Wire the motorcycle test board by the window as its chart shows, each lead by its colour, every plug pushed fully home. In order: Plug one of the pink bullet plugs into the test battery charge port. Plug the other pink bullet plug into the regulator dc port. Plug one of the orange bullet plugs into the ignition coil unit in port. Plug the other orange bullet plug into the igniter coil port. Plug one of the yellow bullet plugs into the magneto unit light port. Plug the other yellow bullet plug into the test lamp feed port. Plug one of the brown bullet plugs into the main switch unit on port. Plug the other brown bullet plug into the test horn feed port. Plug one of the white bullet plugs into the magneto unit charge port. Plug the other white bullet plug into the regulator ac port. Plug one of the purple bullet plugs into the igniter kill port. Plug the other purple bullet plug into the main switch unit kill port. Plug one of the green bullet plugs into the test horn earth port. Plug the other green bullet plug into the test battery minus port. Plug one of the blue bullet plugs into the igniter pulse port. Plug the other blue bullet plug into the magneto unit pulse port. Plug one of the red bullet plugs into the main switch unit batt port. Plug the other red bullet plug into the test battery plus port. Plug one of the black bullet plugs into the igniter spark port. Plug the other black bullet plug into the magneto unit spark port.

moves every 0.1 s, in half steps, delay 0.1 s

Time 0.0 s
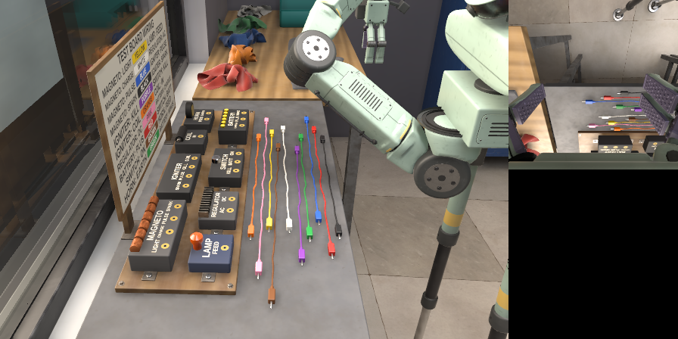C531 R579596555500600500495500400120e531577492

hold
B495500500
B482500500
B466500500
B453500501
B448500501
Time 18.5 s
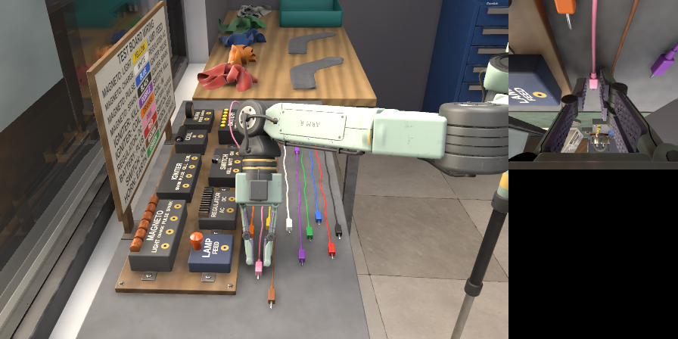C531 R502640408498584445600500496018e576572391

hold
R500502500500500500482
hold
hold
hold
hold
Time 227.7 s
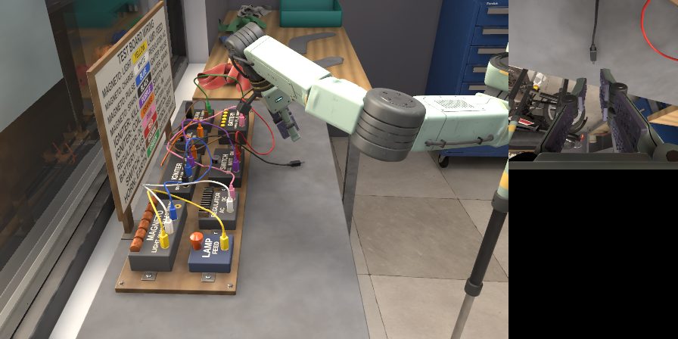C531 R523626496544588518464499593018e552583415

R501540502500498496500
R500518500
hold
hold
hold
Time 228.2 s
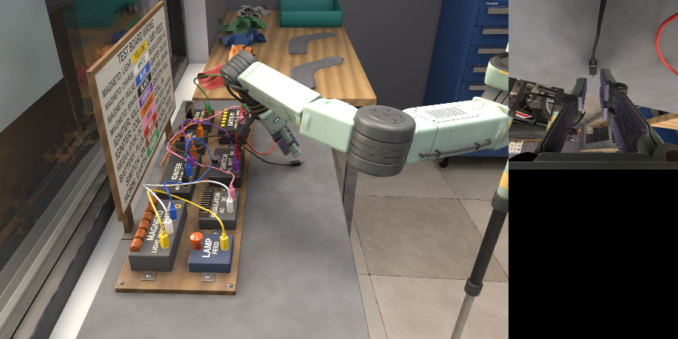C531 R523634496547586519462500593018e552586415

R499512498
R499526498500498500500
R499530498
R500524500
R501518502
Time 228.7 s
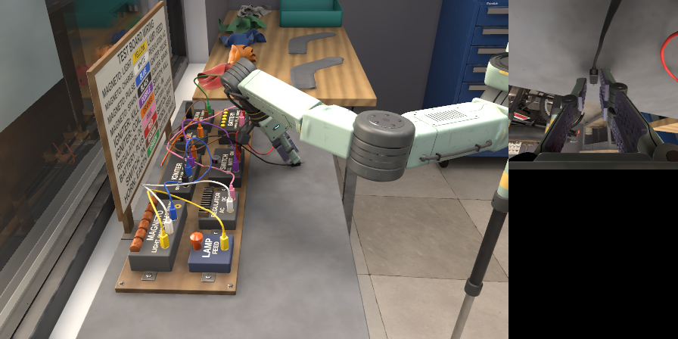C531 R523639496547586519461500592018e552588414

R500514500
R500508500
hold
R500502500500500500482
hold
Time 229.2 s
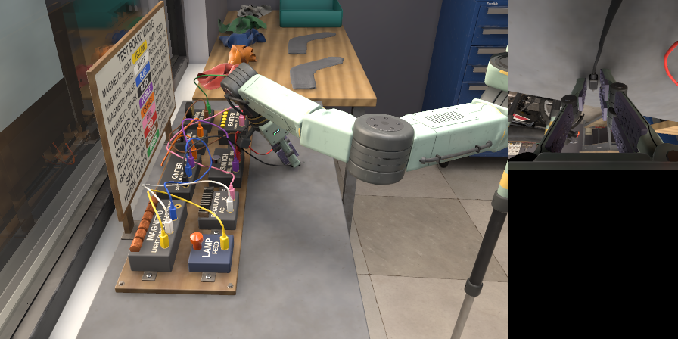C531 R523641496547586519462500592018e552589414

hold
hold
hold
hold
hold
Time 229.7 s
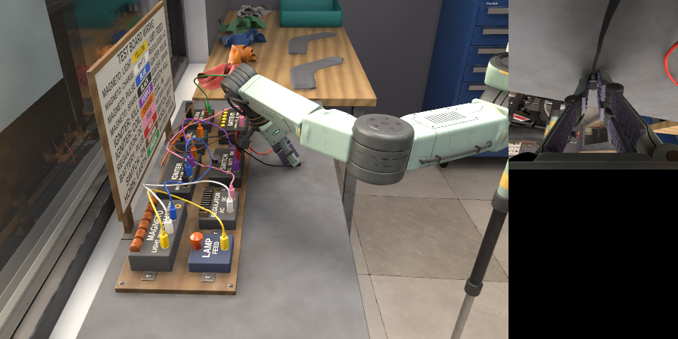C531 R523641496547586519461500592011e552590414

hold
R500480500
R501456497500502504500
R498432490498504516500
R496416482494506527500
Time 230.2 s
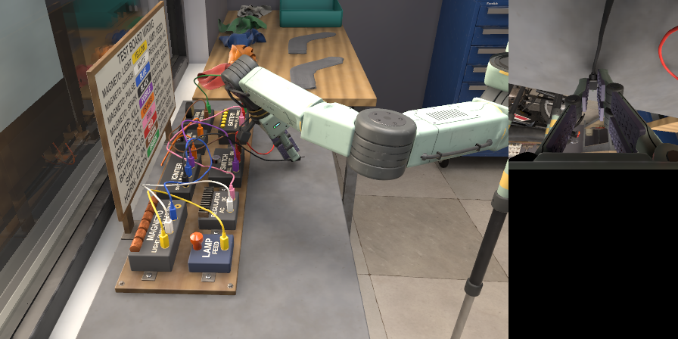C531 R523635495544588519462499593011e552587414

R490416472495508533500
R484424465493508534500
R479432457494508536500
R475440454494508536500
R468448449494508536500
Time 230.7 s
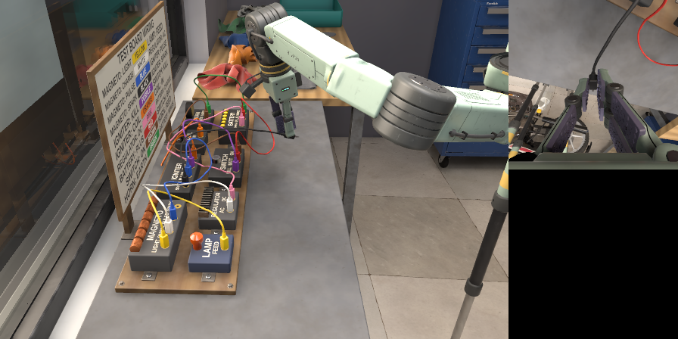C531 R519614486516598512470494595011e560570408

R460454445494508536500
R458464444494508536500
R455470443492508536500e537492466
R453478444494508536500
R450482441494508536500
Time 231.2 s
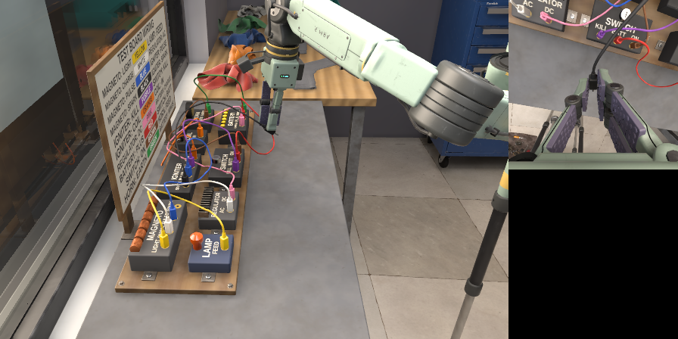C531 R508603472483598506480491598011e571563399

R447488440495508537500
R447494445495506537500
R442502445493506538500
R441506447492508536500
R440512448495508537500
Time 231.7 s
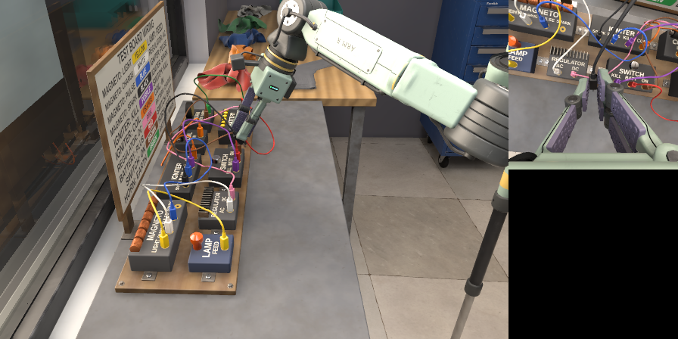C531 R492602455449586502491492599011e582568388

R440518448495508537500
R439526451495508537500
R438530455495508537500
R439538457493508538500
R442546464495508537500
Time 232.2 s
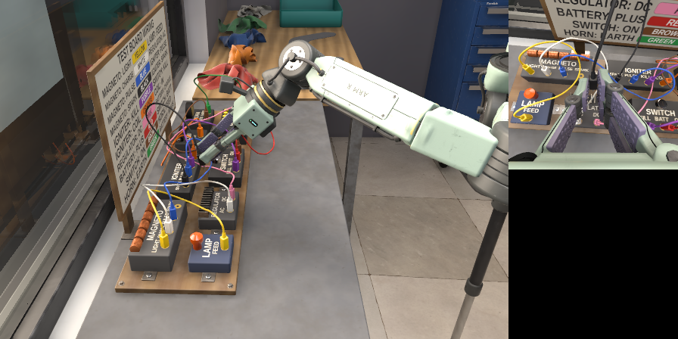C531 R477607443426567503500496600011e588578382

R448558473496506530500
R459564481498504521500
R475556489499502512500
R492538497
R498520501
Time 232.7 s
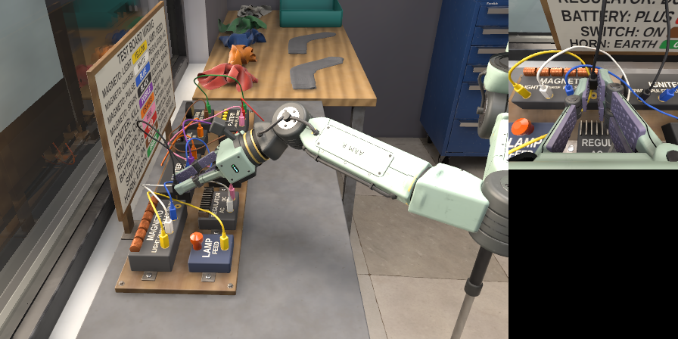C531 R467621437414551504505500600011e590596378

hold
R501502502
hold
R500500500
hold
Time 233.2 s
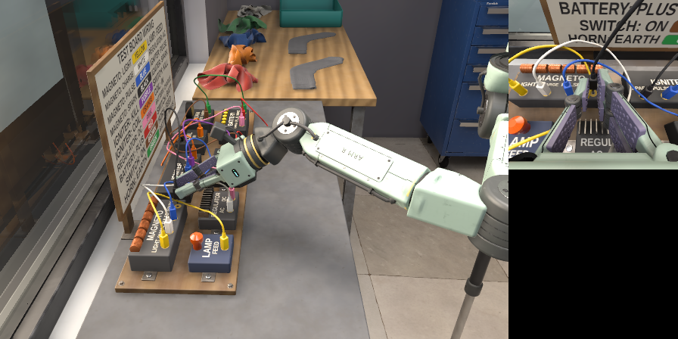C531 R467623438414551504505500600011e590598378

hold
hold
hold
hold
hold
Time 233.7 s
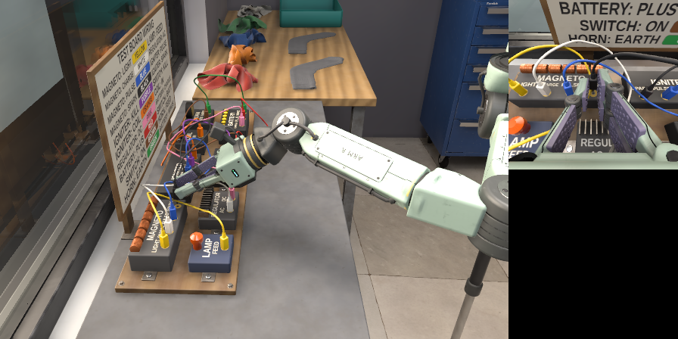C531 R467623438414551504505500600011e589598379

hold
hold
R505506498
R509510496
R508508488
R504504480
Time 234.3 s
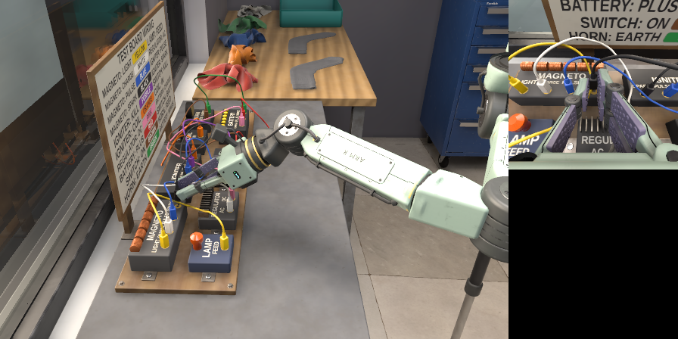C531 R468624437414551504504500600011e591599378

R503502477
R502500475
R501500478
R500500485
R498498505e495494502
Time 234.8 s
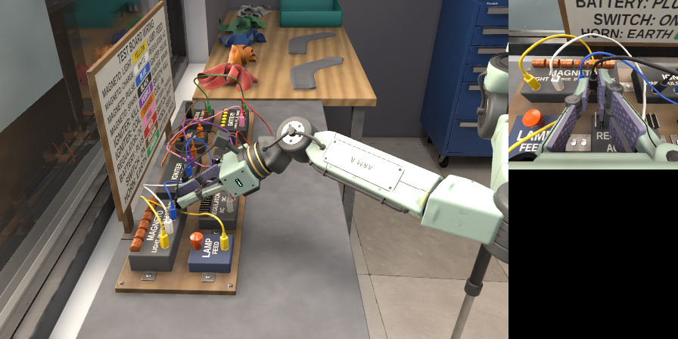C531 R468624431414551504505500600011e594599376

R496494526e483488506
R493492534
R491494533
R493496518
hold
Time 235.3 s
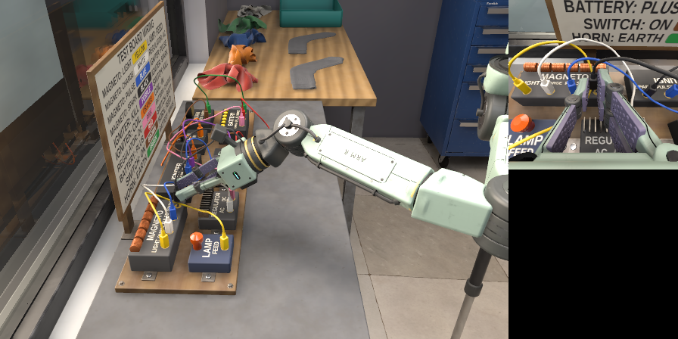C531 R467623437414551504504500600011e590597378

hold
hold
hold
hold
hold
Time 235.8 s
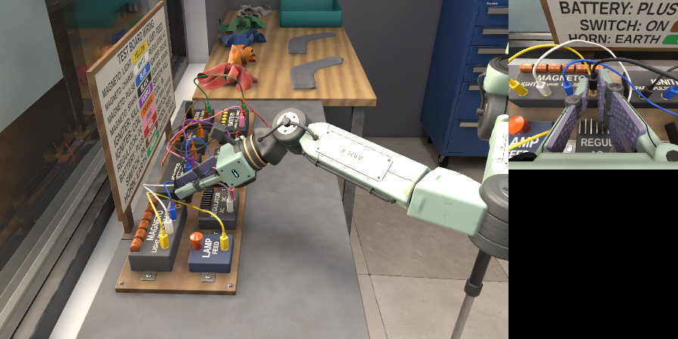C531 R467623438414551504505500600011e590597378

R497500508
R495502513
R491506510
R490508502
R492506493
R499502487
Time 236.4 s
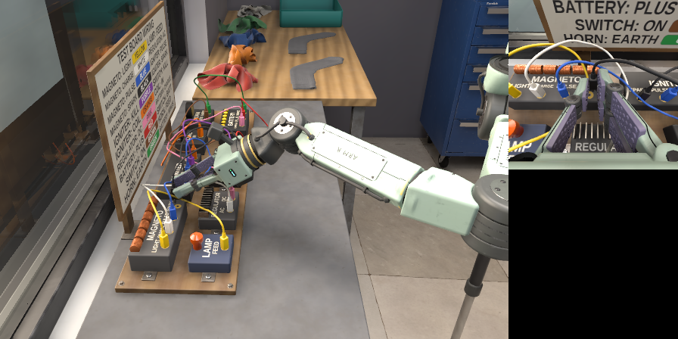C531 R465624439414551504504500600011e587598380

R509500490
R514500496
hold
hold
hold
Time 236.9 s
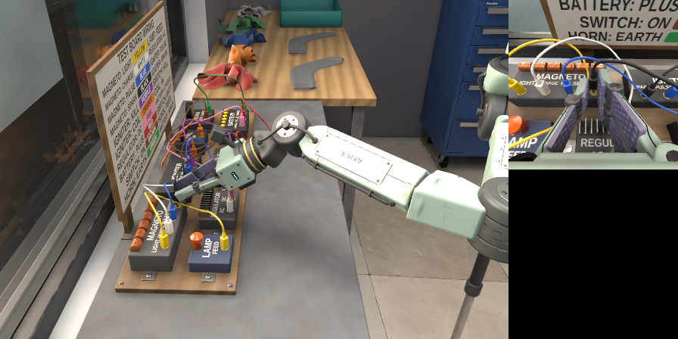C531 R466624437414551504505500600011e590599378

R501500502498500496500
R503500501497500493500
R501504502498500495500
R500510500500500496500
R499518498500500496500
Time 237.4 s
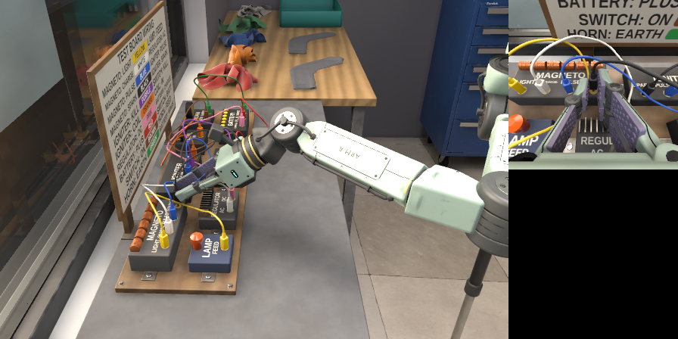C531 R467624438416554503505501600011e588596379

R499526498
R500530500499500494500
R498532501
R498532501
hold
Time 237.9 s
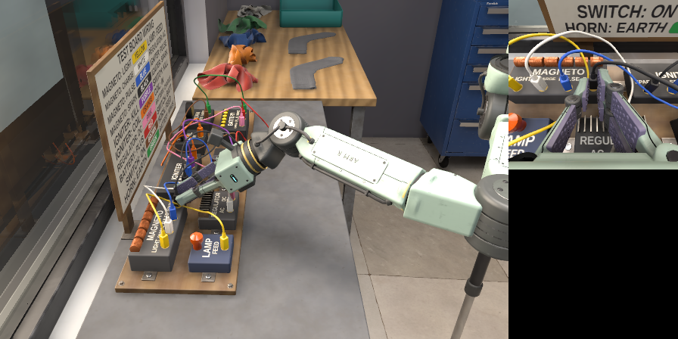C531 R466628438416554503505501600011e588599379

hold
hold
hold
hold
hold
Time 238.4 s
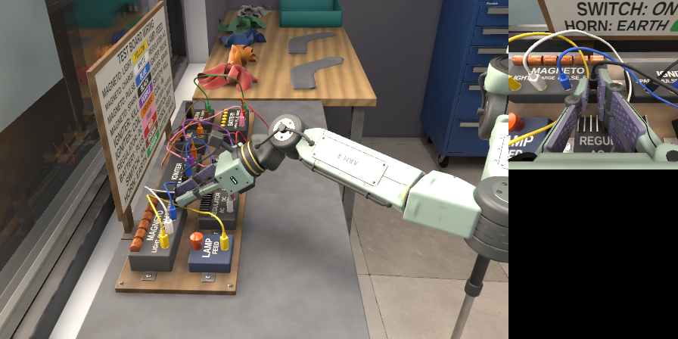C531 R466628438416554503505501600011e588599379

R500514500501500497500e500492500
R502508499502500499510e504494498
R502504499499500498507e502500499
Re498500501
hold
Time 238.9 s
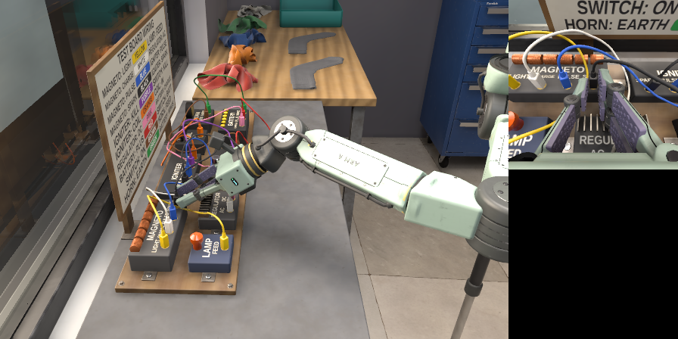C531 R467629438416554504505501600016e589599379

R500500500
hold
hold
hold
hold
R515484500
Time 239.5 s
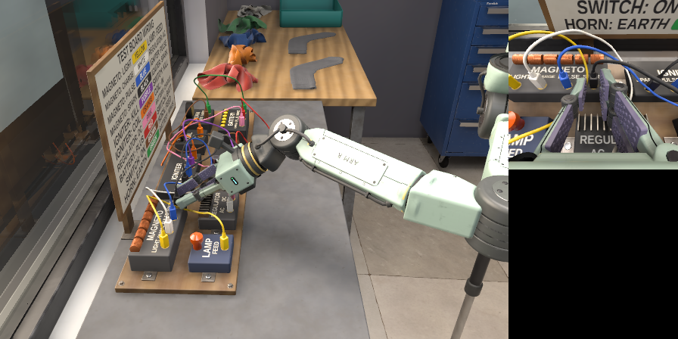C531 R467628438416555503505501600018e588598379

R530464500
R545438497501500493500
R554424498500500485522e529420491
R566420497499500478500
R578428498500500476540
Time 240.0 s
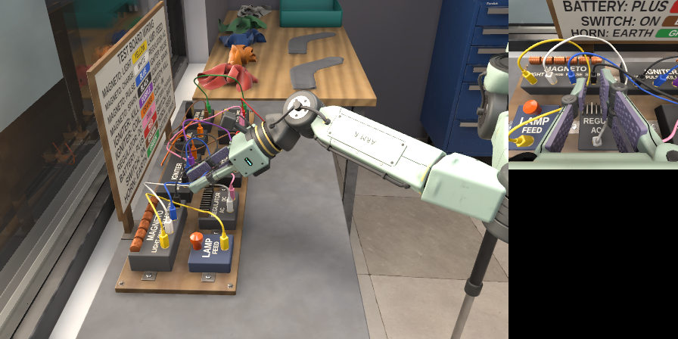C531 R476616437419558503505501600019e594588377

R586438497499500474538
R592448496499500474531
R601458494499500472500
R603468495499500472500
R608478496499500472500
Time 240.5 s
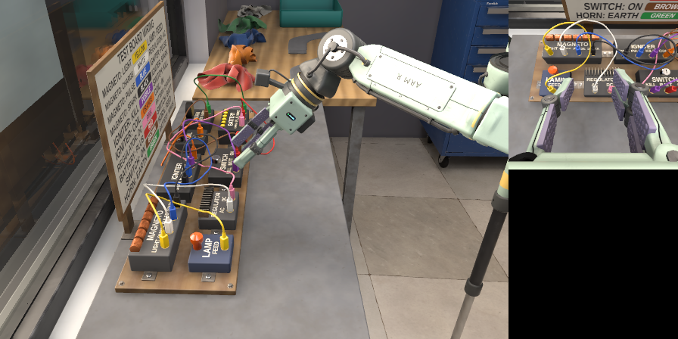C531 R499601436434575503505501600058e606572376

R607488494499500472500
R601502494500500476500
R588514496500500480500
R556522497
R524524500
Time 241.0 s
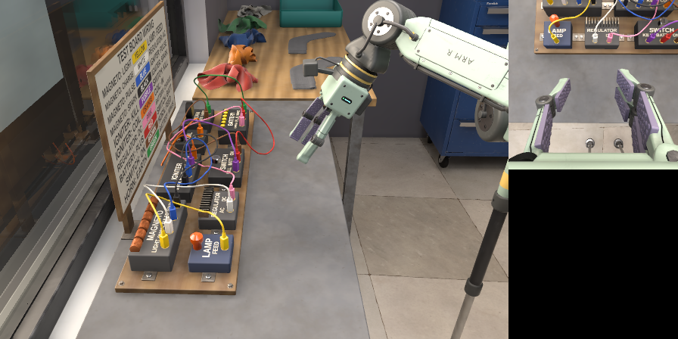C531 R527599435451587502505501600063e622568374

R509518500
hold
hold
hold
hold
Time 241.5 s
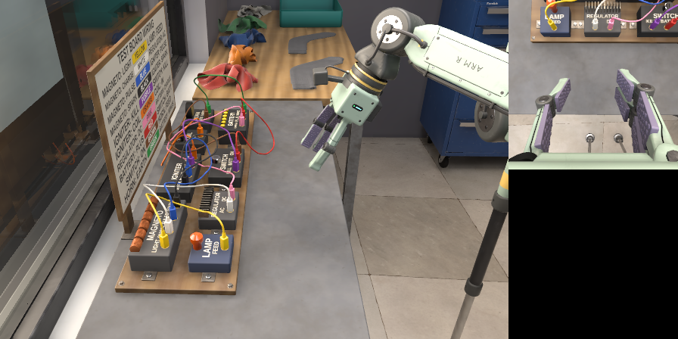C531 R529602435452588502505500600063e623569374

hold
hold
hold
hold
hold
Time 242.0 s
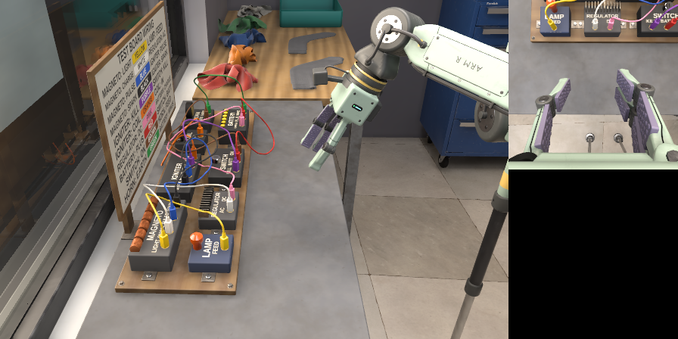C531 R529602435452588502505500600063e623569374

done
